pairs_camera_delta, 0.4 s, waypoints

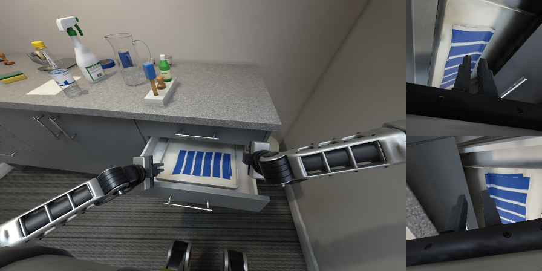R 177 74 519, 5 0 100, -7 100 0, 24. L -180 134 568, 31 5 95, -7 -99 7, 12. Base. Head 8 46. Camera 631, 0 -69 -72

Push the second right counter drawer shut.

R: position x=+12 y=-5 z=-24 rotation rx=-0.1 ry=+0.2 rz=+0.0 | L: position x=-24 y=+44 z=-59 rotation rx=-4.6 ry=-2.3 rz=-16.4 grip=-11 | base forward=+0 left=+0 turn_left=+0.0
